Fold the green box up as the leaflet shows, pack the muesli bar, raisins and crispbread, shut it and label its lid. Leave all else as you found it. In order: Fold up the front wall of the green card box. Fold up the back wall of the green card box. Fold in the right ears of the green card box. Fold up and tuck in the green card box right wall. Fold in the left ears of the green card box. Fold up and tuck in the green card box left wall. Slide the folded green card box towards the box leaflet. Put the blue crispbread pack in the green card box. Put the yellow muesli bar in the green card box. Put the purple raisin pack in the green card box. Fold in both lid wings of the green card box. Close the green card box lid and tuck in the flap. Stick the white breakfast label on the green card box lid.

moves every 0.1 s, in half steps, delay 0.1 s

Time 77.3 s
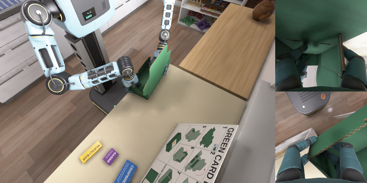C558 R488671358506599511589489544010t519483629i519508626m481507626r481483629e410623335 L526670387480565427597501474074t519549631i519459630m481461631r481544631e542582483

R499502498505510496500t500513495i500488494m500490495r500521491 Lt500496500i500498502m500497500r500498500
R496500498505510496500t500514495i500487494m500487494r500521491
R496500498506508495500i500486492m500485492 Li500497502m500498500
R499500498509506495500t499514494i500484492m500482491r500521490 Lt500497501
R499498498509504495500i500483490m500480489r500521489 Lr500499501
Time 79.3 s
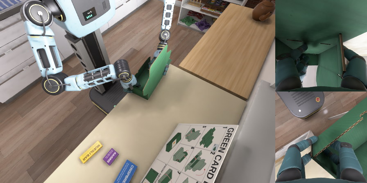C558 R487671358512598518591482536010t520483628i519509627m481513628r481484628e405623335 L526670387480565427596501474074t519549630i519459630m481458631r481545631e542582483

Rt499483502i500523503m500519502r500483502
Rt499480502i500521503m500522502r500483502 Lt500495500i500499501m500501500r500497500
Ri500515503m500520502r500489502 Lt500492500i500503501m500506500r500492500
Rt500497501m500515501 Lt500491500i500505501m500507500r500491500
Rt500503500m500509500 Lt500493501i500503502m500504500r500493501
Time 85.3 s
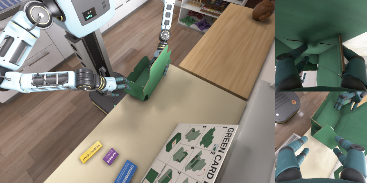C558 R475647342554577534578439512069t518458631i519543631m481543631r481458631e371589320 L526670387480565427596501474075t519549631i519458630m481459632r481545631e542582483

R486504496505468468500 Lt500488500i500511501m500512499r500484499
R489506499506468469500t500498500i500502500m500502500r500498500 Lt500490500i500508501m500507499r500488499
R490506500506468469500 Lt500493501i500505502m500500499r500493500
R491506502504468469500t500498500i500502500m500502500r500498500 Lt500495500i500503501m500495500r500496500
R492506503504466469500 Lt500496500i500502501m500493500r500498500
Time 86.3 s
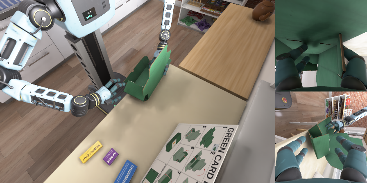C558 R471650342558544569528410534078t518453631i519547631m481546631r481453631e370599325 L526670387480565427596501474075t519549631i519458630m481459631r481545631e542582483

R497518505503470472500t500499500 Lt500494500i500501502m500502500r500494500
R499530508504474476500 Lt500491500i500505502m500507500r500490500
R504546512502484486500 Lt500492500m500506500r500491500
R504548512 Lt500494501i500503502m500503500r500494501
R505532509 Lt500495500i500502501m500498500r500496500
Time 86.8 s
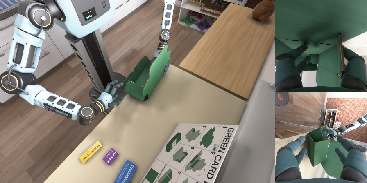C558 R471657344551533579508407535080t518452631i519548631m481548631r481452631e377610328 L527670387479565427596501474074t519548631i519458630m481464631r481543631e542582483

R501514504 Lt500496500i500501501m500496500r500498500
Lt500497500i500500501m500496500r500498500
Li500499502m500496500r500498500
Li500498502r500498500
Lr500499500
R501500502 Lt500497501m500498500
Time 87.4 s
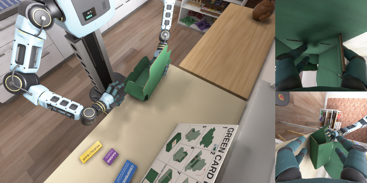C558 R471658345551534579508407535080t518452631i519548631m481548631r481452631e378611329 L526670387480565427596501474074t519549631i519458629m481459631r481544631e542582483

R507500512500504500500e497496500
R515502529502508499500e492500503 Li500497502
R521504542500512497500 Lt500495500i500500502m500502500r500496500
R522506551500514497500 Lt500491500i500505502m500507500r500490500
R522506547500520497500 Li500506501m500509499r500489500
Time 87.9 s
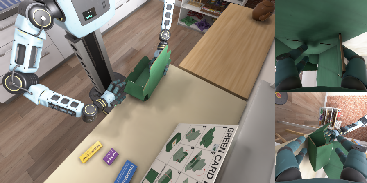C558 R474659350556533576509407535080t518452631i519548631m481548631r481452631e376611330 L526670387480565427596501474074t519549631i519458630m481458631r481545631e542582483

R518504539500526497500 Lt500493501i500504502m500505500r500492501
R514502527500534497500 Lt500494500i500503501m500499500r500495500
R511500520499540498500 Lt500496500i500501501m500496500r500497500
R510500515499542498500 Lm500495500r500498500
R508500514500542497500 Lt500497501i500499502r500498500
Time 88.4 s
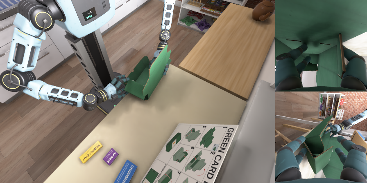C558 R478660357573533561515407532080t518452631i519548631m481548631r481452631e368611334 L526670387480565427596501474074t519549630i519458629m481462631r481544631e542582483

R509500511500542497500e467494523 Lm500497500r500498500
R510500513499542498500r500501500 Li500498502r500499500
R513496510500542503500 Lm500498500
R519492508502542509500t500504500i500497500m500497500 Lt500495500i500499502m500500501r500497500
R523486507506536513500i500494501m500494501r500506501 Lt500494500i500502502m500503500r500494500
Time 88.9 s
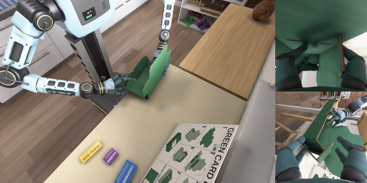C558 R481659358588533534525407526080t518451631i519548631m481548631r481451631e363608336 L526670387480565427596501474075t519549631i519459629m481459631r481545631e542582483

R525482503508530517500t500507501i500491501m500492501r500509501 Lt500493500i500503502m500504500r500493500
R519486492507522522500 Li500502502
R513490484508512527500t500507501i500494500m500494500r500510501 Lt500495501i500500502m500501500r500495501
R510492487507502528500r500508500 Li500500502m500498500r500497501
R511492491507496525500t500506500i500496500m500496500r500507500 Lt500496501i500499502m500497500r500498501
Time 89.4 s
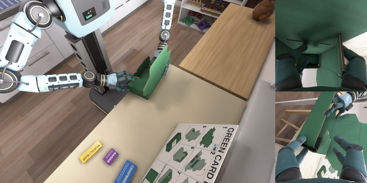C558 R485657358587546519544411514067t519456631i519539632m481539632r481457632e376594320 L526670387479565427596501474074t519549631i519458630m481462631r481544631e542582483

R511492494506494521500t500506499i500496499m500496499r500507499 Lt500497500i500498502m500496500r500498500
R510494497502488519500t500507499i500496499m500496499 Li500499502m500498500
R510498497496480521500t500507499i500496499m500496499r500508499 Lt500494500i500501502m500502500r500495500
R510502497493472523500t500507500i500495500m500495500r500508500 Li500502502m500504500r500493500
R510502497490466526500t500507500i500495500m500495500r500508500 Lm500503500r500494500
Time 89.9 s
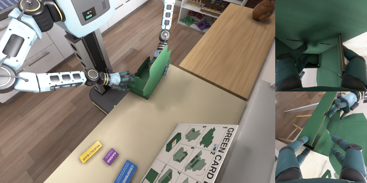C558 R486656358576559527556419517057t519461631i519534631m481534631r481462631e393577310 L526670387479565427596501474074t519549631i519458630m481459631r481545631e542582483

R509502495491470520500t500507500i500495500m500495500r500508500 Lt500495500i500500501m500499500r500496500
R505500493493482513500t499507499i500496499m500496499r500508499 Lt500496500r500497500
Rt499507499i500495499m500495499r500508499 Li500499501m500497500r500498500
Ri500495499m500495499r500507499 Lt500497501i500499502
Rt500505500r500507499 Li500498502m500498500r500499500
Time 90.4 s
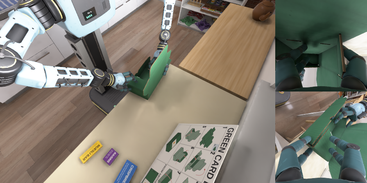C558 R487657357564568535562427529043t519469630i519527630m481527630r481469631e405566310 L526670387480565427596501474074t519549630i519458629m481459631r481544631e542582483

Rt500505500i500496500m500496500
R504498499506496498500t500505500r500506499 Lm500498500
R503498498515490493500t500505500i500497500m500497500 Lt500495501i500500502m500502500r500495501
R503500495524486491500i500499500m500499500r500504500 Lt500493501i500503502m500504500r500493501
R501502492527484492500t500503500i500501500m500501500r500503500e441574506 Lt500492500i500504502m500506500r500491500
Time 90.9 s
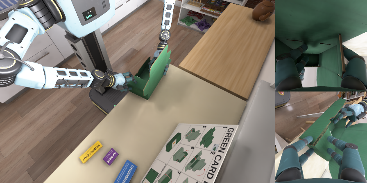C558 R487657357564565541560424527034t519472631i519522630m481523630r481472630e400571309 L526670387480565427596501474074t519549631i519458630m481458631r481545631e542582483

R501502492522486493500t500502500i500502501m500502501r500502501 Lt499491500i500505502m500506500r500490500
Rt499500500i500504501m500504501r500502501 Lt499492500m500504500r500492500
Rr500501501 Lt500494500i500503502m500499500r500494500
Ri500503500 Lt500495500i500501501m500497500r500497500
Ri500502500m500502500r500500501 Lt500496500m500496500r500498500
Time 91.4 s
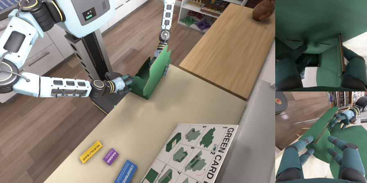C558 R486657356563558552555420522036t519473631i519525631m481525631r481473630e394578310 L527670387480565427597501474074t519548631i519458630m481464631r481543631e542582483

Li500499502m500496500r500498500
R504500502502498499500i500501500e492516503 Lt500497501m500496500r500499500
Rt500499500e479526506 Li500498502
Re475538510
Re472542512
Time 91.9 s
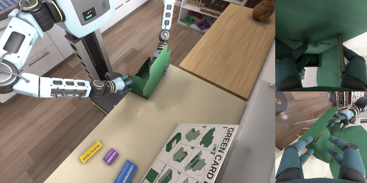C558 R486657356563557552555420522039t519472631i519527631m481527631r481472631e393580311 L526670387479565427596501474075t519550631i519459630m481459631r481545631e542582483

Re471546515 Lt500493501i500502502m500504500r500493501
Re474548518 Lt500491500i500505501m500507499r500490500
Re471550521
Re473552524 Lm500504500r500492500
Re473554527 Lt500494500i500503502m500499500r500495500
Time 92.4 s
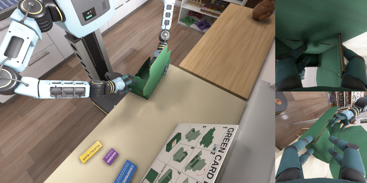C558 R486657356563558553555420522040t519472631i519527631m481527631r481472631e385591315 L526670387480565427597501474074t519548631i519458629m481464631r481543631e542582483

Re474556531 Lt500495500i500502502m500496500r500497500
Re474560535 Lt500496500i500500502m500495500r500498500
Re477564541 Lt500497501
Re478570550 Li500499502m500497501r500498501
Re479576560 Li500498502m500497501r500499501
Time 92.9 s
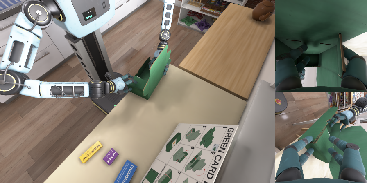C558 R487656356563558553555420523040t519471631i519527631m481527631r481471631e379604323 L526670387479565427596501474075t519549631i519458629m481460631r481544631e542582483

Re483584572 Lm500498500
Re491590586 Lt500494500i500501502m500502500r500495500
Re500592600 Lt500491501i500506502m500508500r500489500
Re506572585 Lt500489500i500509501m500511499r500486499
Lt500491501i500507502m500507500r500489500
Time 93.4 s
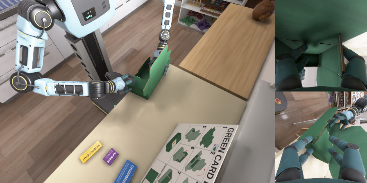C558 R487656356563557553555419523041t519471631i519527631m481527631r481470631e377621340 L526670387480565427596501474074t519549631i519458630m481462631r481543631e542582483

Lt500493500i500504502m500500499r500494500
Lt500495500i500502501m500495500r500496500
Lt500496500i500501501m500494500r500498500
Li500500501m500494500r500498500
R502504503498500501500 Lt500496500r500498500
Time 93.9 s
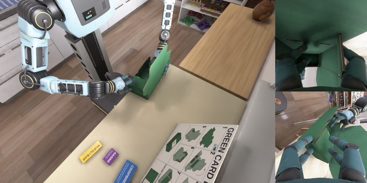C558 R487656356563557553555419522040t519471631i519527631m481527631r481471631e377623343 L526670387480565427596501474074t519549631i519458629m481463631r481543631e542582483

R505504506486502508500 Lt499497500i500498502m500496500r500499500
R506506511475504517500
R507506512469506522500
R507506512467506523500t499502500i500498500m500498500r500502500 Li500497502
R509504511469504525500 Lt500497501m500499500
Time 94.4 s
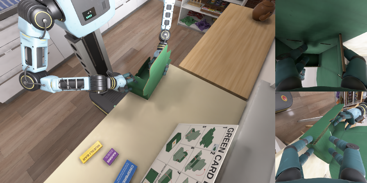C558 R487657357558571541563430532040t519471631i519527631m481527631r481472631e380622340 L526670387479565427596501474075t518549630i519458629m481458631r481545631e542582483

R507504509470502526500 Lr500499500
R509504508470502526500
R509506508470500529500 Lt500496500i500498501m500501500r500497500
R509508508470500529500 Lt500493501i500502502m500504501r500493501
R509510505471500531500 Li500503502m500506500r500492500
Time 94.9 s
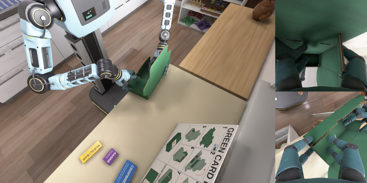C558 R488659359542588521576453545037t519472631i519525631m481526631r481471631e393624338 L526670387480565427596501474075t519549631i519458629m481458631r481545631e542582483

R509512505472500532500 Li500502502m500504500r500494500
R508516504478500533500t500504500i500497500m500497500r500506499 Lt500495500i500501502m500501500r500496500
R507522502489500531500t500505499i500495499m500495499r500508498 Lt500496500i500500502m500498500r500497500
R504526499504500528500t500505499i500494499m500495499r500509498 Li500499502m500497500r500498500
R502532496516500523500 Lm500496500
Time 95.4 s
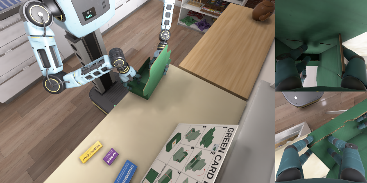C558 R489661359522597506583478551034t519473631i519523630m481524631r481472631e405625338 L526670387480565427597501474074t519549631i519458630m481462631r481544631e542582483

R503534495520500515500 Lt500497501i500498502r500498501
R502534496511502511500
R502536499501500507500
R503536500495500507500 Lt500493500i500502502m500504500r500493500
R503534500494500505500 Lt500489500i500508501m500510499r500487499
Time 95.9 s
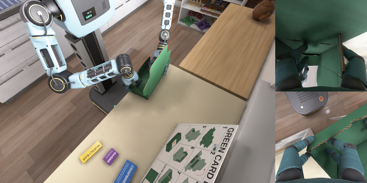C558 R489667359509599514586485549027t519476630i519519630m481521630r481474630e410626340 L526670387480565427596501474075t519550631i519459630m481458631r481545631e542582483

R503524500 Lt500485500i500514501m500516499r500480499
Lt500487500i500512501m500511499r500485499
Lt500491500i500508501m500501500r500491500
Lt500494500i500505501m500494500r500495500
Lt500495500i500503501m500491501r500497500
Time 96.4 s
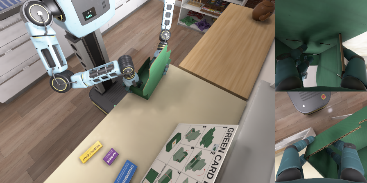C558 R489670359507599511586488549027t519476630i519519630m481521630r481474630e411626340 L527670387479565427596501474074t519548631i519458630m481470631r481542631e542582483

Rt499506499i500493498m500492498r500513498 Lt500496500i500501501m500491500r500498500
R500508497500504500500t499515496i500481493m500480493r500525492 Lt500497500i500500501m500493500r500499500
R499508496501508502500i500481492m500479492r500526491 Li500499502m500495500
R500508497503510500500t500517495i500483493m500480492r500527490 Li500498502r500499500
R500506500503510500500t500515495m500488495r500525490 Lm500497500
